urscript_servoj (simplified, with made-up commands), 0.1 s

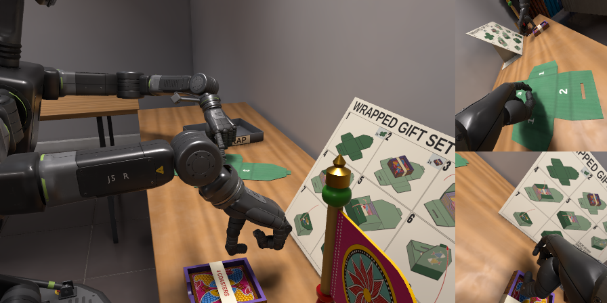R joints 107 88 -91 88 88 -55 4, 522 -561 803, 0 0 -100, 100 -5 0, 22, tips 17 21 106, 16 73 108, 6 44 74, -10 40 66, -22 39 60. L joints 95 18 -78 71 102 -59 -35, 606 -41 781, 1 -9 -100, -15 98 -9, 0, tips 33 -78 95, 29 -110 121, 6 -40 64, -10 -38 58, -22 -37 55. Torso joints 128. Base. Camera 299 -1102 1211, 28 89 -35, 95 -31 -2
right: servoj([1.8736, 1.5386, -1.5893, 1.5420, 1.5300, -0.9529, 0.0613])
right: rq_move(196)
right: set_thumb([0.017, 0.021, 0.106])
right: set_index([0.016, 0.073, 0.108])
right: set_middle([0.006, 0.044, 0.074])
right: set_ring([-0.010, 0.040, 0.066])
right: set_little([-0.022, 0.039, 0.060])
left: servoj([1.6639, 0.3148, -1.3654, 1.2317, 1.7769, -1.0351, -0.6186])
left: rq_move(255)
left: set_thumb([0.033, -0.078, 0.095])
left: set_index([0.029, -0.110, 0.121])
left: set_middle([0.006, -0.040, 0.064])
left: set_ring([-0.010, -0.038, 0.058])
left: set_little([-0.022, -0.037, 0.055])
set_torso([0.128])
set_base([0.000, 0.000, 0.0000])

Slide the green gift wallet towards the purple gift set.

right: servoj([1.8672, 1.6041, -1.5778, 1.5772, 1.5458, -0.9590, 0.0341])
right: rq_move(195)
right: set_thumb([0.017, 0.021, 0.107])
right: set_index([0.017, 0.072, 0.108])
right: set_middle([0.006, 0.044, 0.075])
right: set_ring([-0.010, 0.040, 0.065])
right: set_little([-0.021, 0.038, 0.060])
left: servoj([1.6424, 0.3144, -1.3686, 1.2308, 1.7654, -1.0199, -0.6281])
left: set_middle([0.006, -0.040, 0.065])
left: set_little([-0.022, -0.038, 0.055])
set_base([0.000, 0.000, -0.0001])
